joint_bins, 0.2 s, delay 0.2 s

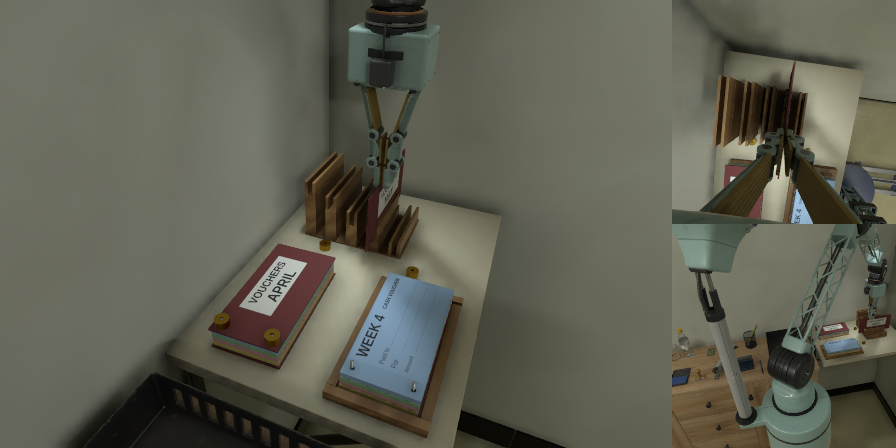R joints 46 45 92 0 43 44, 618 -606 147, 0 0 -100, -100 -1 0, 2. Torso joints 143. Camera 423 61 510, 33 -76 -57, -92 -40 1

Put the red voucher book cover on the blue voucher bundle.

121 120 143 128 121 135 0 128
